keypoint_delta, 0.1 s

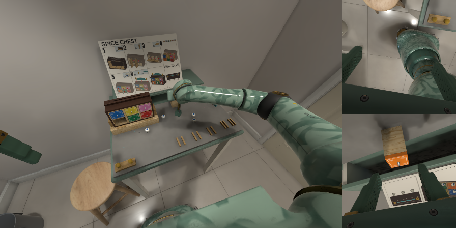R 28 407 494, -11 69 71, -99 0 -15, 58. L -327 220 69, 0 100 0, 96 0 27, 110. Base. Head -16 48. Camera 1345, 0 74 67, 100 0 0

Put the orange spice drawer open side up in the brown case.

R500502510503502497503503499 L500500500 B500500500 E501500
